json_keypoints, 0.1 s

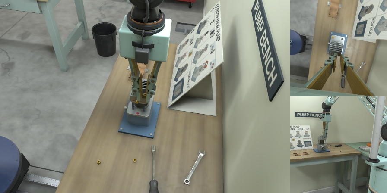R 931 124 187, 0 0 -100, 100 5 0, 15. Base. Camera 1027 -374 725, -12 67 -74, 98 20 2
{"arm": {"points": [931.5, 123.7, 307.5, 914.1, 123.0, 187.5, 948.6, 124.9, 187.4]}, "base": [0.0, 0.0, 0.000]}

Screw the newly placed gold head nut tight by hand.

{"arm": {"points": [935.6, 124.5, 307.5, 919.4, 118.2, 187.5, 951.4, 131.2, 187.4]}}
